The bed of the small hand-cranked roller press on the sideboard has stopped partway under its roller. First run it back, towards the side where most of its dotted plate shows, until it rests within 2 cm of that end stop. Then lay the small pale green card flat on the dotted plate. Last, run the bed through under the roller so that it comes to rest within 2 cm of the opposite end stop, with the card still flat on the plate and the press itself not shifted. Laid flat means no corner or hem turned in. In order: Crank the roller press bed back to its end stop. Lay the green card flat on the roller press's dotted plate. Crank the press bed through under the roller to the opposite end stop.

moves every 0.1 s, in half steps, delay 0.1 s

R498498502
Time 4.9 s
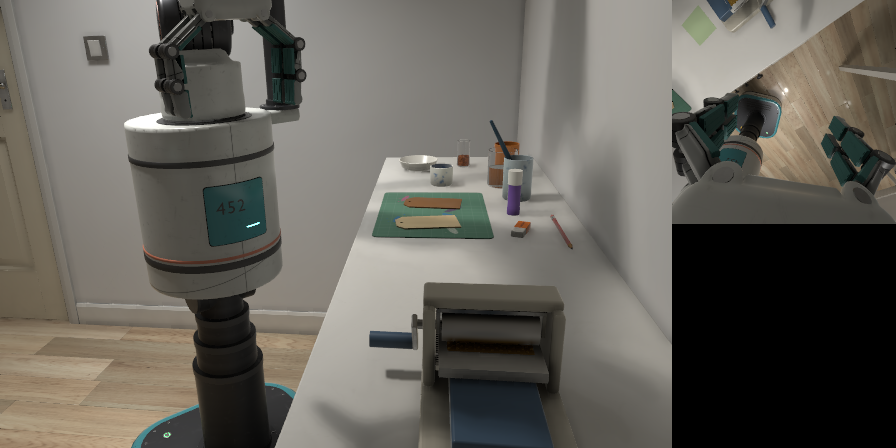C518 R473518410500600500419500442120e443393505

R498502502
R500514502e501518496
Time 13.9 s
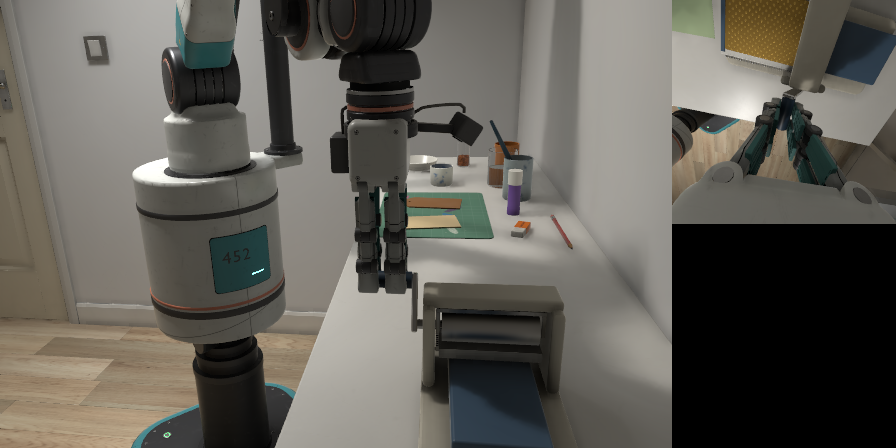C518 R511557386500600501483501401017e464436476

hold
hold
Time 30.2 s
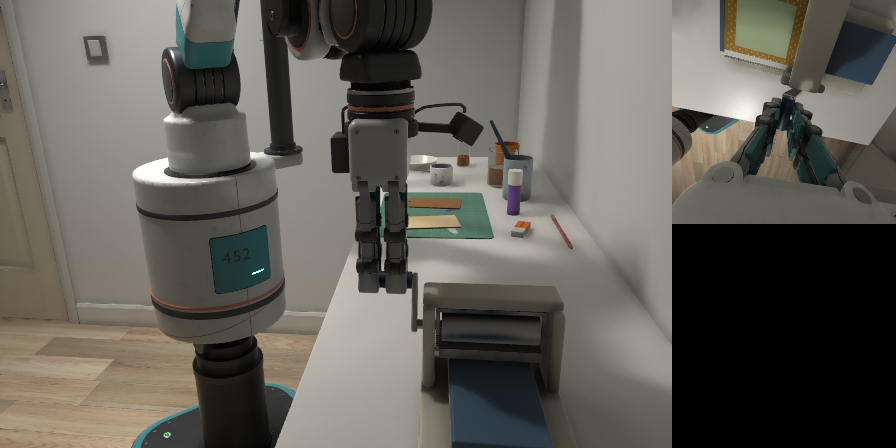C518 R511557386500600500483500401017e464436477

R504520530
R506532536
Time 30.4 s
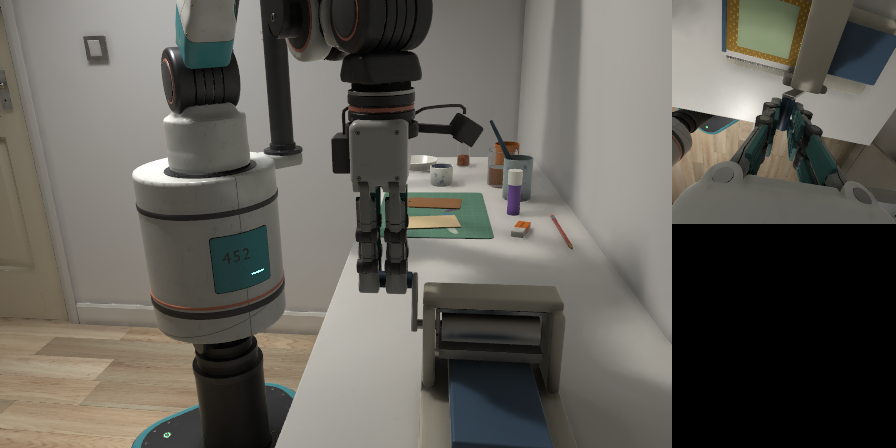C518 R511558386500600500483500401018e464435477

R504544530
R502554520502500500505
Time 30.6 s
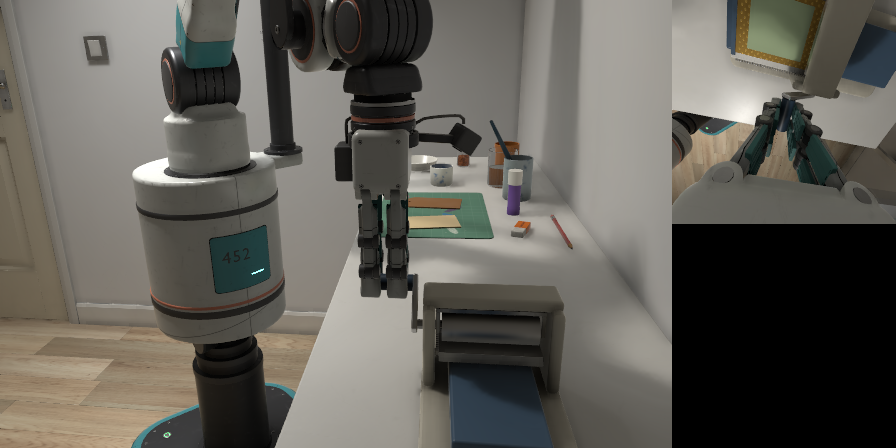C518 R512561390500600500483499401018e465435478

R501558506502500500492
R498558492
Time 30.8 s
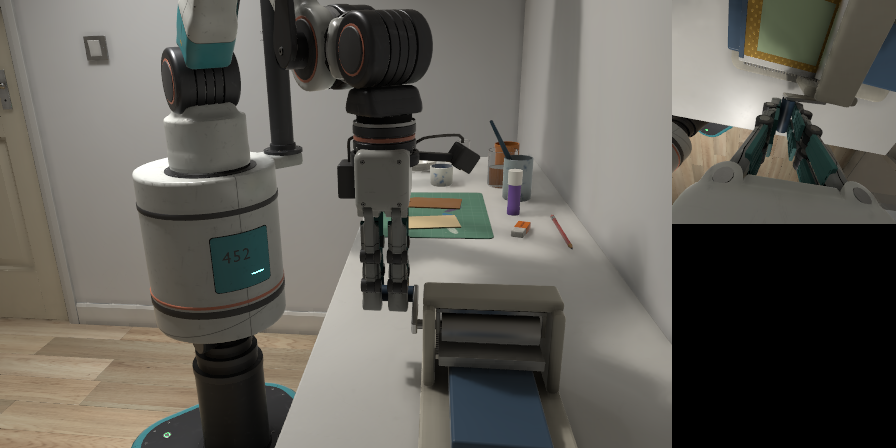C518 R512566392500600500483500401017e466437476

R495554479502500500504
R493548469
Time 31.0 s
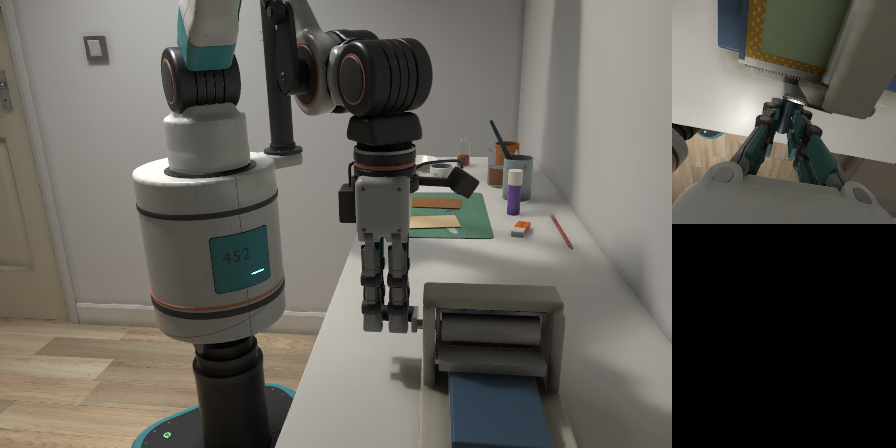C518 R512574392500600500483500401017e468440472

R493536460
R493522457
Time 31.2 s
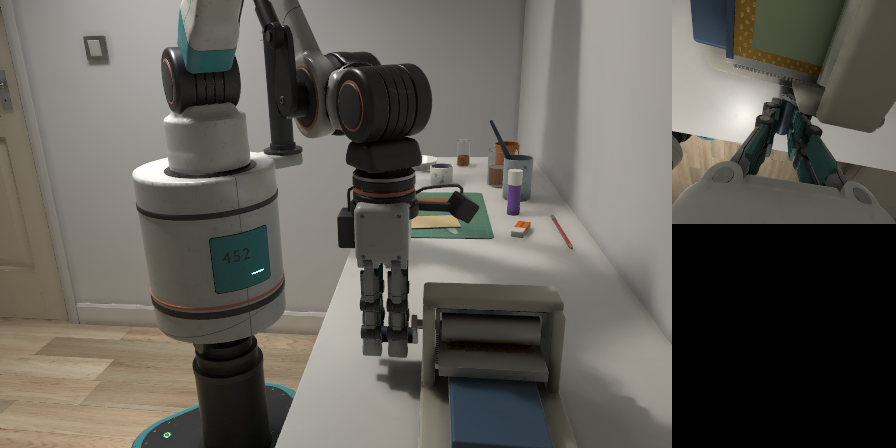C518 R511580388500600501483501401017e469445468

R492506453
R491492449
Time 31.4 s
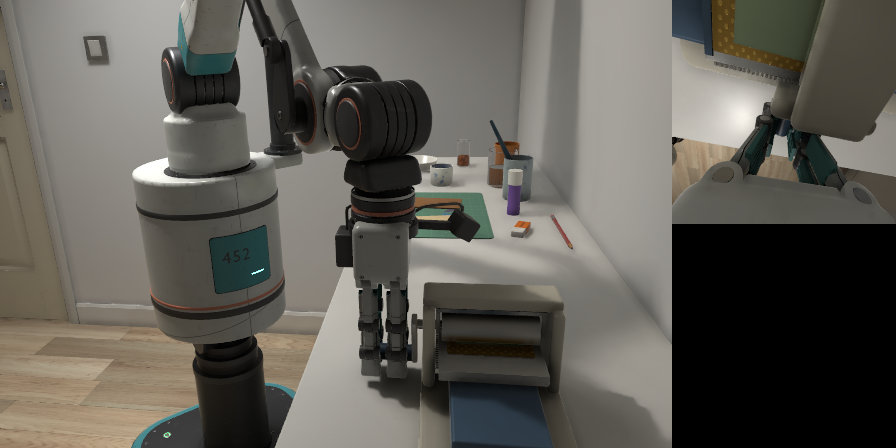C518 R511582384500600501483501401017e469448465

R492476453
R491462459
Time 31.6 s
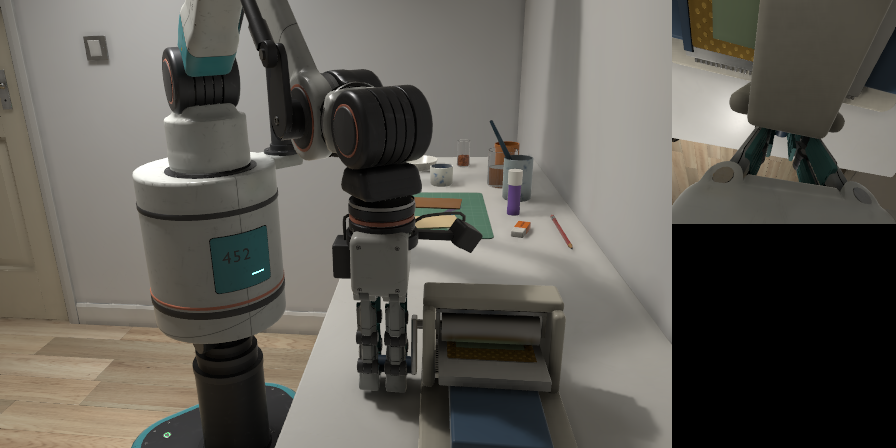C518 R510582378500600501483501401017e469450462

R494450471
R494440481
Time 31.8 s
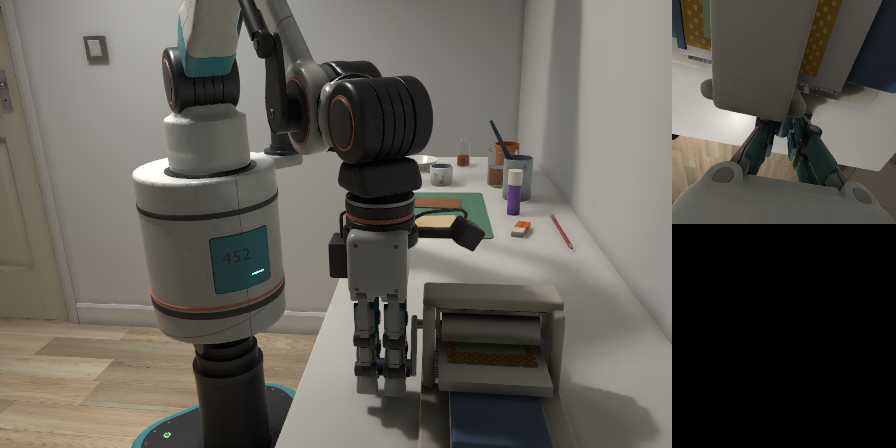C518 R509579374500600501483501401017e468451461

R497434495
R500434508
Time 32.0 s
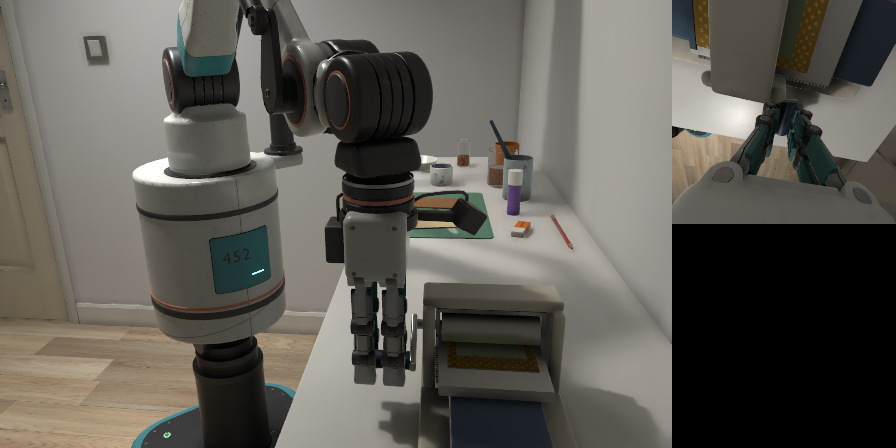C518 R509573371500600501483501401017e467449463

R503438522
R503444534
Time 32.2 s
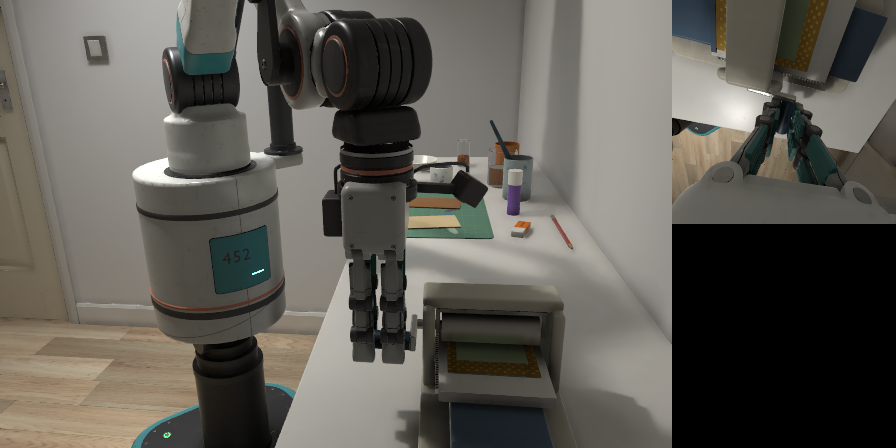C518 R509567371500600500483500401017e466445465

R505456544
R507468550
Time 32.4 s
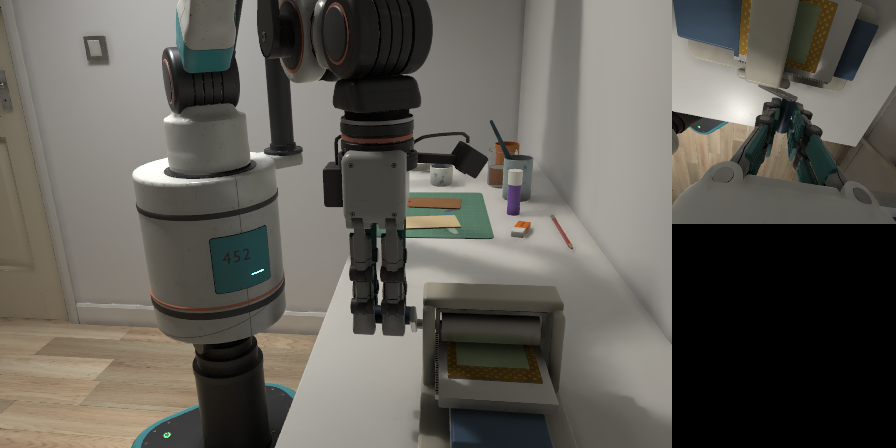C518 R509561374500600500483500401017e465442469

R508484554
R508498556
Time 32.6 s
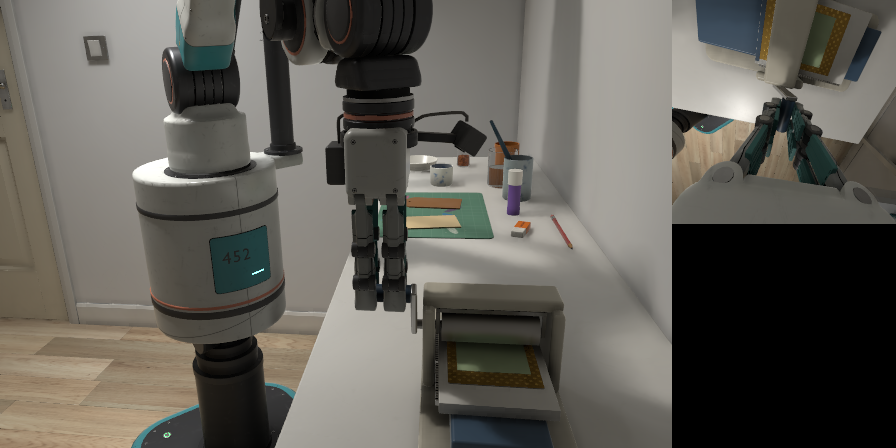C518 R510558379500600500483500401018e464438473

R507512552
R506526546
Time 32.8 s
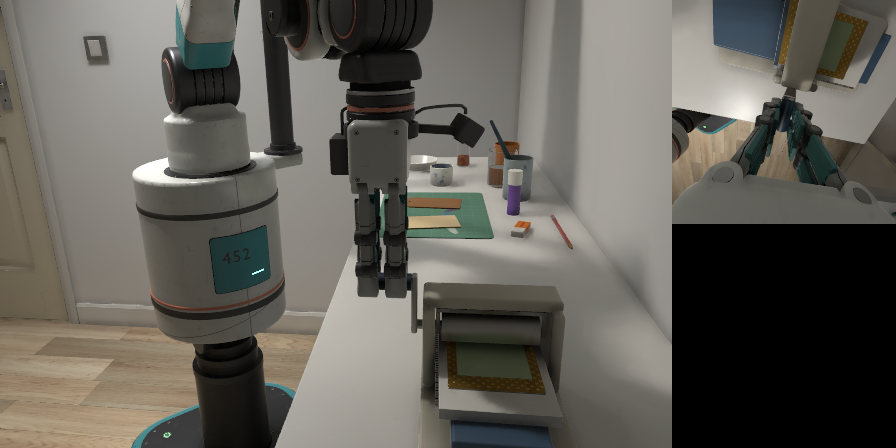C518 R511558385500600500483500401018e464436476

R506534536
R503534524
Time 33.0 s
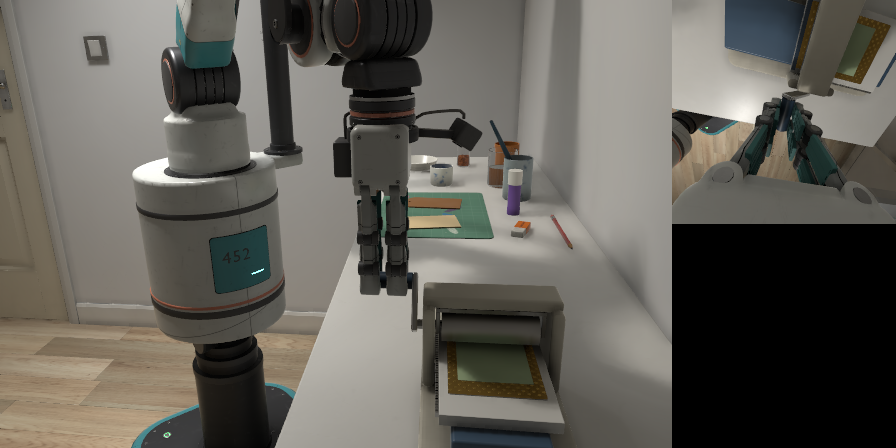C518 R511559388500600500483500401018e464435478

R501524514
R500510508
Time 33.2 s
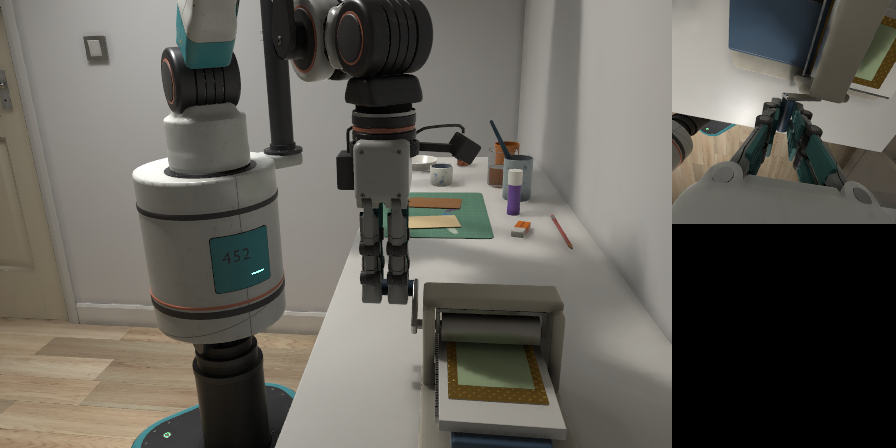C518 R512563391500600500483500401017e465436477

hold
hold
